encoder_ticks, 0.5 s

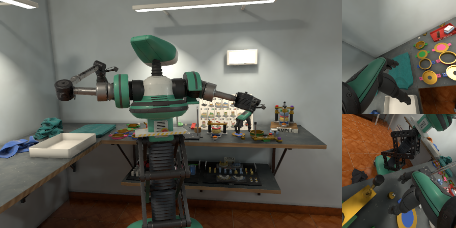R joints -48 63 53 79 101 -111 -136, 175 -593 61, 1 1 -100, -28 96 0, 84, tips 15 -3 124, 24 96 126, 6 96 125, -10 40 66, -21 40 60. L joints 83 95 -48 130 87 -83 37, 398 332 336, 0 1 -100, -100 -1 0, 96, tips 15 12 123, 21 -106 124, 4 -106 125, -13 -107 122, -28 -104 102. Torso joints 263. Base. Camera -1461 141 523, 97 -14 -19, -15 -99 -3
1504,2759,2653,2946,3193,787,504,84,15,-3,124,24,96,126,6,96,125,-10,40,66,-21,40,60,2993,3123,1502,3523,3039,1109,2466,96,15,12,123,21,-106,124,4,-106,125,-13,-107,122,-28,-104,102,263,0,0,2048

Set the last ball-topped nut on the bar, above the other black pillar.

1524,2784,2551,2904,3211,863,469,51,15,15,125,23,78,126,7,76,125,-10,40,66,-22,40,59,2994,3124,1503,3523,3040,1108,2466,96,15,12,123,21,-106,124,4,-106,125,-13,-107,122,-28,-104,102,263,0,0,2048
